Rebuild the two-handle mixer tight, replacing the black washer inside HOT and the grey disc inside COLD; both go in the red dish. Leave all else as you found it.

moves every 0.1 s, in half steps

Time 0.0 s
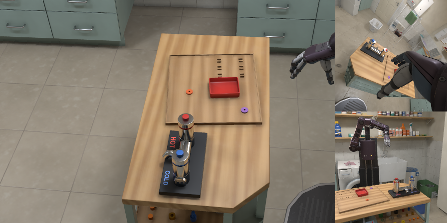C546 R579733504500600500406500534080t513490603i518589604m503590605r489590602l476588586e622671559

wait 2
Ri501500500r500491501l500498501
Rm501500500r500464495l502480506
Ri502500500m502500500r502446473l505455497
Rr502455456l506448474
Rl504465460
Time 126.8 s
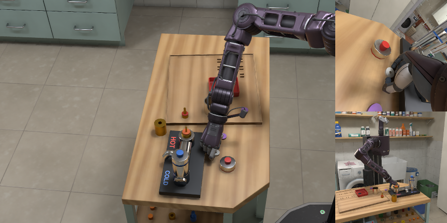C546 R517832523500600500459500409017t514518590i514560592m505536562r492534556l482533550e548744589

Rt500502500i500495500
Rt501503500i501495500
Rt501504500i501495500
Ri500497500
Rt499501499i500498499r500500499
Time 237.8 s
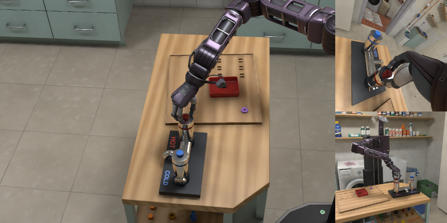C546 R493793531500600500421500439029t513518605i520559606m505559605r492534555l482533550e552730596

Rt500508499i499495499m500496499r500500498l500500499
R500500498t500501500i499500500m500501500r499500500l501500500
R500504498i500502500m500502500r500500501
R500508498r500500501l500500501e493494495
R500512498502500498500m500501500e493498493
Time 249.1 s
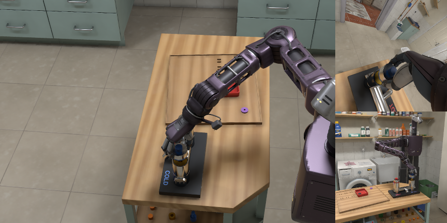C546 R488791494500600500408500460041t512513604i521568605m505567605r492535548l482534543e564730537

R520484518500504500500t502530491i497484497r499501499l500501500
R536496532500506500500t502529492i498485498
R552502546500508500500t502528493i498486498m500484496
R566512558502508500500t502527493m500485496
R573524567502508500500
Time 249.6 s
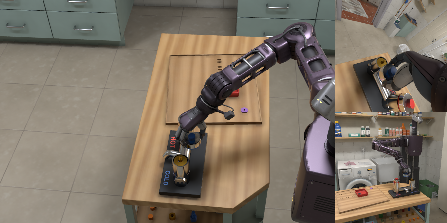C546 R500791505500600500406500465042t512513604i521568605m505567605r491536547l482535543e578730539

R575542569500510500500t502526494i498487498
R571558566500512500500
R566570560500512498500
R562574559500512498500m500486496
R562574559500512500500t502522496i498489499m500488497r500501500
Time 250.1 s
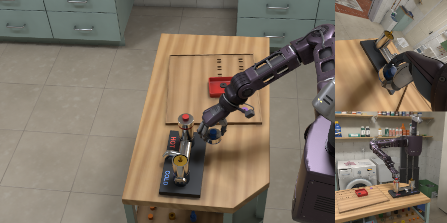C546 R517807521500600499403500474042t512512604i521568605m505567605r491536547l482535543e595732538

R562574557502510500500t502518497i498491499m500490498
R557568551502510500500
R546556543502508500500
R532544532500506500500t501521496i498490499m500489497
R518536518500506500500t501524495i498489499m500488497
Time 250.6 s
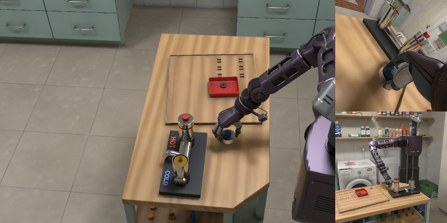C546 R529822533500600500402500481043t513512604i520568605m505567605r491536547l482535543e600733537

R509526507t502526494i498487498m500486496
hold
hold
Rt501526494
R500498498
hold
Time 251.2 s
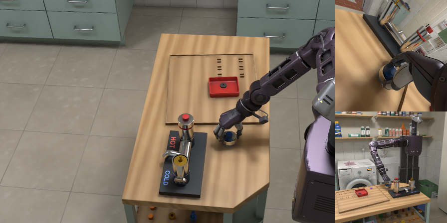C546 R529824534500600500402500483042t513512604i520568605m505566605r491536547l482535543e599734538

hold
R499506496
R499514494
R499518494
R498516496
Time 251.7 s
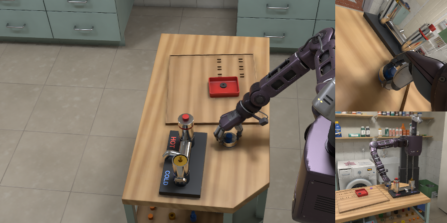C546 R529827534500600500402500482042t513512604i520568605m505567605r491536547l482535543e598735538

hold
R499502496
hold
hold
Rt501520496i498491499m500490498
Rt500507500i499497500m500497500
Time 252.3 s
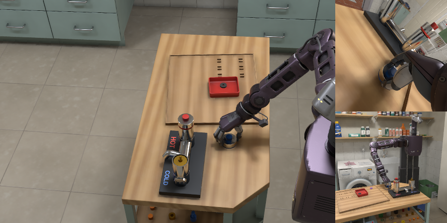C546 R529828534500600500402500483043t513512604i520568605m505566605r491536547l482535543e597735538

Rt500499500i500501500m500501500
Rt500497500i500503500m500503500
Rt500496500i500505500m500505500
Rt500485500i500515500m500515500r500498502l500498502
Rt500487500i500511500m500512500r500499503l500499502
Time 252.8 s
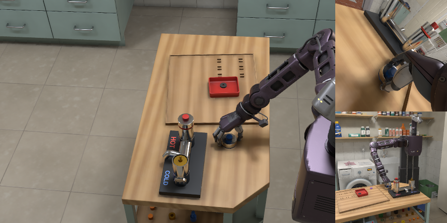C546 R529828534500600500402500483063t513501605i520579606m505577606r491535548l482534544e597736538

Rt500492500i500506500m500508500r500499504l500498505
R498496496r500499503l501499503
R499476496t500501500i500499500r500498503
R498454496r500498503l501500501
R493434489500496500500l500500501
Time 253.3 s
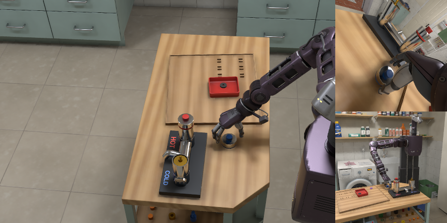C546 R529822534500600500402500482070t513498605i520580606m505581605r492533553l482533548e599734538

R481426478500494500500r500500502l500500501
R465428462500492500500l500500501
R449438448500490500500l500500501
R435438436500488500500r500501501l500500501
R426434427500488500500l500500501e449496511
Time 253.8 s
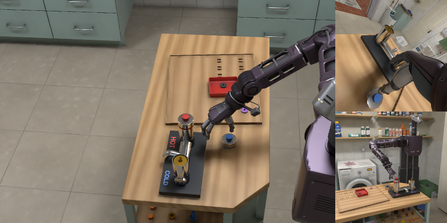C546 R518805523500600500403500474070t513498605i520580606m505581605r492534555l482533549e600731538

R424432425500488500500e437490512
R422434423500488500500
R419446420500486500500
R417460418500486500500
R421478421500488500500
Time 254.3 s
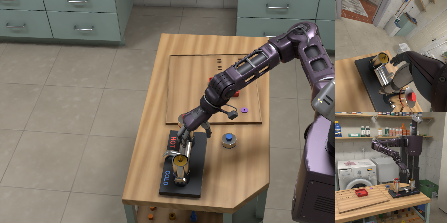C546 R498792504500600500407500464070t513498605i520580606m505581605r492534555l482533550e580730539

R428490428500490500500
R447498444
R463500460500496500500
R481500478
R495498491500498502500
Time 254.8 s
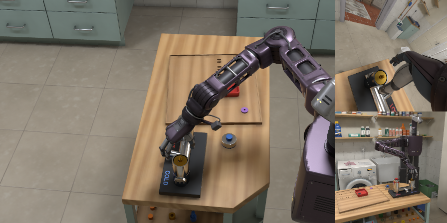C546 R488792494501600500408501460070t513498605i520580606m505581605r492534555l482533550e564730537

hold
hold
hold
R500514498
R500528500
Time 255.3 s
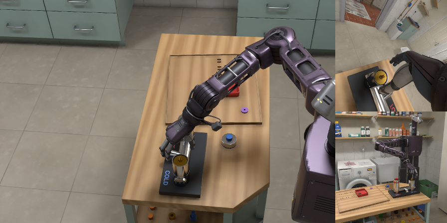C546 R488793494500600500409500460070t513498605i520580606m505581605r492534555l482533550e564731537

R500538500e496510499
R502538498
R501538496
R502538498
R500532498500500500500
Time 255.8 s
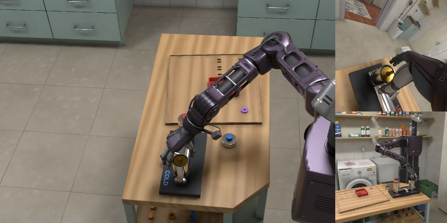C546 R488802494500600500409500460070t513498605i520580606m505581605r492534555l482533550e562734536

R502526498
R502514498
R502506498
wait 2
Rt500504500i500496500m500495500
R498498498
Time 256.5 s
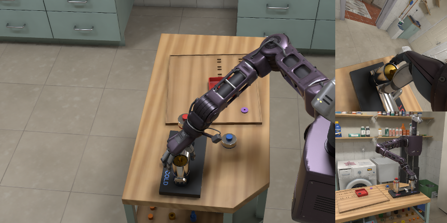C546 R488806494500600500409500460066t513500605i520579606m505579606r492534555l482533550e562736536

Ri500496500
Rt500503500i500496500m501495500
R501500496t500503500i500496500m501495500
Rt500503500i500496500m500495500
Rt500503500i500496500m500495500
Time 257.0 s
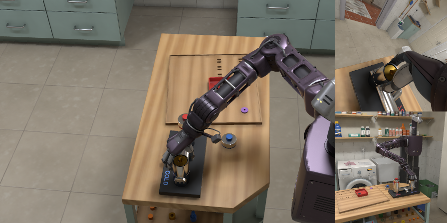C546 R488806494500600500409500460055t513504605i520573606m505572606r492534555l482533550e562736536

Rt500503500i500496500m500495500
Rt500503500i500496500m500495500
Rt500503500i500496500m500495500
Rt500503500i500496500m500494500
Rt500499500i500495500m500499500
Ri500495500
Rt500504500i500498500m500497499
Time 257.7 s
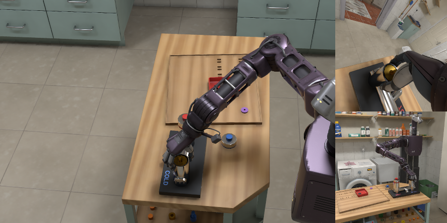C546 R488806494500600500409500460048t513506605i520566606m505566606r492534555l482533550e562736536

Rt500514499i499495499m500492498r500500498l501500499
Rt501523497i499491498m500489497l501500498
R502488498t501524496i499489498m500488497r500500497
R500468498t502524496i499488498m499487497l501500498
R500448498r500500498l501500498
R500440498r500500498
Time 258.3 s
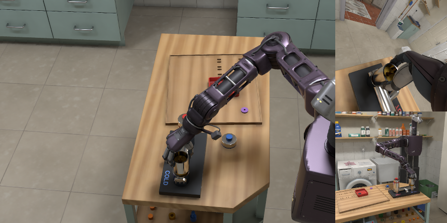C546 R488800494500600500408500460044t513508605i520565605m505564606r492534552l483533547e562734536

R502434498m500487496r500500498l500500498
R502428498500504500500
R503432510500508500500r500500498l500500498e517468506
R506442528500512500500e527472509
R511458553500516500500e539482509
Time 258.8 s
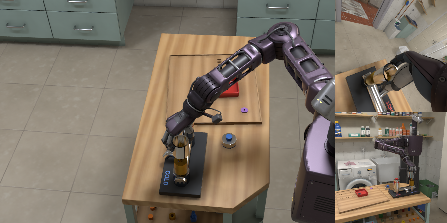C546 R488785497500600500407500464043t513508605i520565605m505564605r492534550l482533544e567727538

R516470575500518500500t500524496r500501498l500501499e550490510
R518480594500522500500e556494509
R522488608500524500500
R523492614500526500500
R523496618500528500500
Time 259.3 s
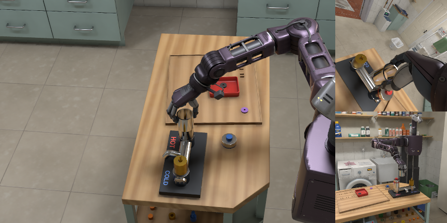C546 R493780521500600500402499482043t513508605i520565605m505564605r492534548l482534543e580726539

R523498616502528498500
R523500614502526500500
R520508606502524500500
R518522596500524500500
R517546583500522500500
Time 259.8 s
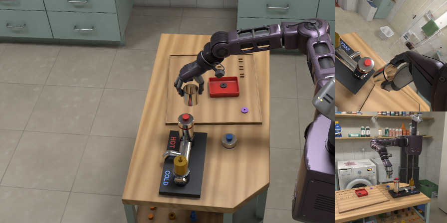C546 R498782548500600499400500504043t513508605i520565605m505564605r492534548l482534543e586727539

R513568567502518500500
R511588555502512500500
R508600549e466526500
R510602549
R508590545
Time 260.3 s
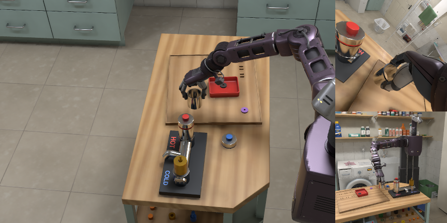C546 R501801562500600499401500513043t512508605i520565605m505564605r492534548l482534543e581733539

R509576535
R505556524
R504530514
R502512504
hold
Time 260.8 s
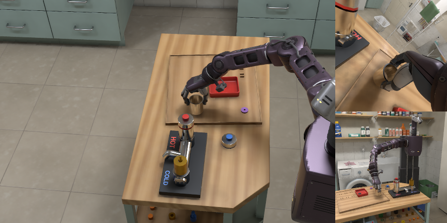C546 R502816570500600500401500513043t512508605i520565605m505564605r492534548l482534543e575741538

hold
hold
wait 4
R500504498
R500512498
R501518496
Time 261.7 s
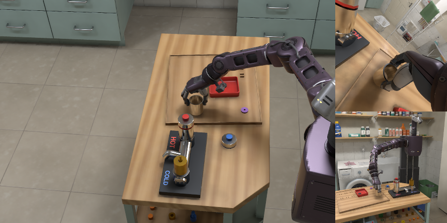C546 R502817570500600500401500514043t512508605i520565605m505564605r492534548l482534543e575741538

R501516496
hold
hold
hold
Rt501518498i499491499m501491498r500501499l500501500
Rt500506500i499497500m500497500r500501500l500501500
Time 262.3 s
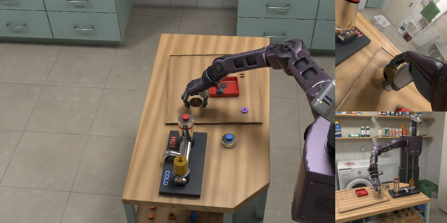C546 R502819570500600500401500513044t513508605i520565605m505564605r492535548l482534543e574743537

Rt500499500i500501500m500501500r500499500l500499500
Rt500497500i500503500m499503500r500499500l500499500
Rt500495500i500505500m500505500
Rt500491499i500512499m500513499r500500503l500499503
R499500496t500494500i500509500m500511500
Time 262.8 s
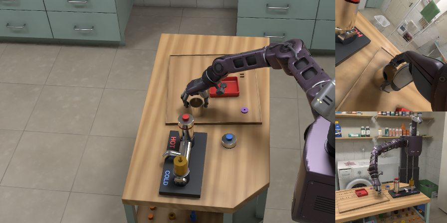C546 R503819570500600500401500513056t512502605i520571605m505570606r492534548l482533544e574743537

Rt500498500m500507500r499501505l500501504
R499496496t500502500m500501500r500500504l501500504
R502476498r500500504
R501454496500502500500r500499503
R498430486500508500500l500500501
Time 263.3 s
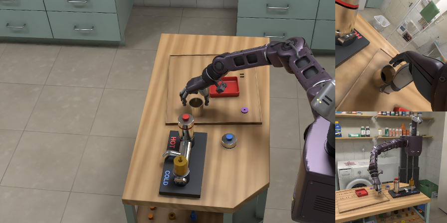C546 R502816570500600500401500514063t512501604i520577605m505577606r492534555l482533549e576740538

R496418470500512500500
R492410451500514500500
R490412435500516500500e535452506
R486416423500518500500
R485426417500518500500
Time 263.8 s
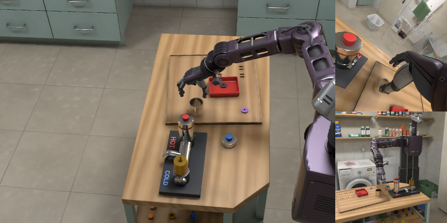C546 R500795558500600500403500526063t512502604i520577605m505577605r492534555l482533550e584729539

R484444407500518500500
R481464400500518500500
R478484390498518500500
R477496382498518500500
R477500380498518500500e441496499
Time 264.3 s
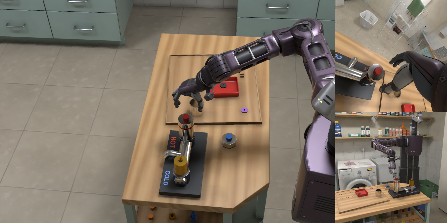C546 R496787533500600500408500540063t512502604i520577605m505577605r492534555l482533550e581727539

R478500378500518500500
R479506380500518498500
R479512382500518498500
R480516392498518500500e404506474
R482518408498516500500e407492469
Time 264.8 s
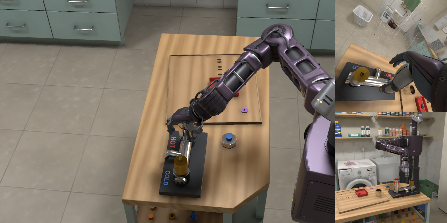C546 R490789505500600500416500554063t512502604i520577605m505577605r492534555l482533550e560728536

R487516431500512500500e426486471
R492512453
R497506474500504500500
R501502490
hold
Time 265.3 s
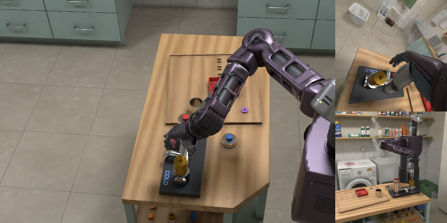C546 R488792494500600500419500559063t512502604i520577605m505577605r492534555l482533550e548727531

hold
hold
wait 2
R502502498
hold
hold
